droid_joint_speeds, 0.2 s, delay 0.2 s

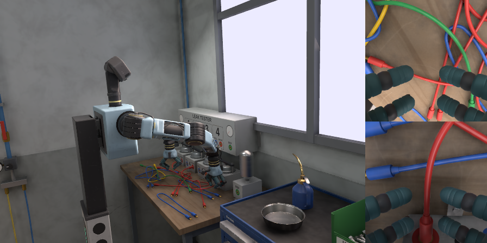R joints 78 14 -116 61 91 -59 -42, 541 -102 24, 4 -1 -100, -3 100 -1, 26, tips 18 -21 109, 19 21 109, -19 21 109, -19 -21 109. L joints 63 48 -89 116 65 -81 -138, 381 147 94, -1 0 -100, 88 -47 0, 23, tips 19 20 109, 19 -20 109, -19 -20 109, -19 20 109. Torso joints 827. Base. Camera -239 -1372 674, 42 89 -17, 90 -44 -7

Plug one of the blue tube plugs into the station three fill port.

[0.32, 0.58, -0.04, 0.94, -0.16, -0.13, 1.25, 0.79, 0.000, 0.000, 0.000, 0.000, 0.000, 0.000, 0.000, 0.000, 0.000, 0.000, 0.000, 0.000, 0.00, 0.00, 0.00, 0.01, 0.00, 0.00, 0.00, 0.79, 0.000, 0.000, 0.000, 0.000, 0.000, 0.000, 0.000, 0.000, 0.000, 0.000, 0.000, 0.000, 0.000, -0.002, 0.000, 0.00]
